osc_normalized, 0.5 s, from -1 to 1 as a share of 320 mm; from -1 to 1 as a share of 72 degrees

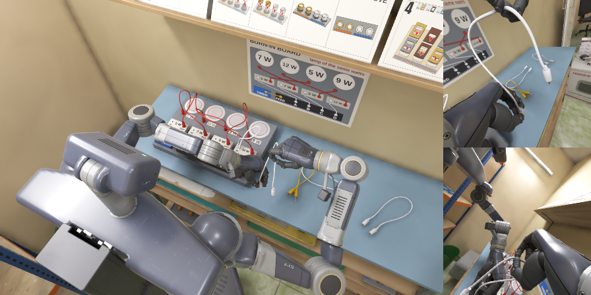R 395 -230 300, 0 65 -76, 0 76 65, 0, tips 18 39 106, 19 51 108, 6 45 63, -11 43 56, -22 42 51. L 387 -187 124, -16 -33 -93, -81 59 -7, 2, tips 14 -37 124, 25 -57 126, 6 -50 124, -10 -41 57, -21 -41 52. Base. Camera -112 -419 1202, 44 33 -83, 47 -88 -9

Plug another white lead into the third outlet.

[0.007, 0.278, -0.104, 0.014, -0.002, -0.003, 0.99, 0.000, 0.000, 0.000, 0.000, 0.000, 0.000, 0.000, 0.000, 0.000, 0.000, 0.000, 0.000, 0.000, 0.000, 0.000, -0.013, 0.405, 0.000, 0.019, -0.032, 0.141, 1.00, -0.001, -0.004, -0.002, 0.000, -0.003, 0.002, 0.000, 0.008, -0.002, -0.001, -0.004, -0.003, -0.001, -0.004, -0.003, 0.000, 0.000, 0.000]
